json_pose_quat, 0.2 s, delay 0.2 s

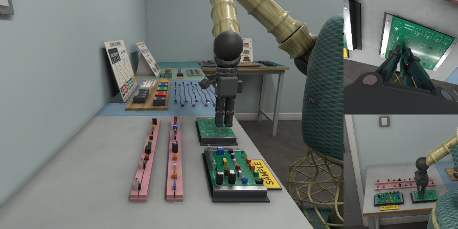R 527 60 59, 0 0 -100, -7 -100 0, 9. Camera 730 772 327, -5 -95 -32, -100 5 -1
{"arm": {"position": [0.527, 0.060, 0.059], "rotation": [0.002, 0.999, -0.035, -0.002], "gripper": 0.009}}

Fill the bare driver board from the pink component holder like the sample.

{"arm": {"position": [0.523, 0.063, 0.052], "gripper": 0.000}}
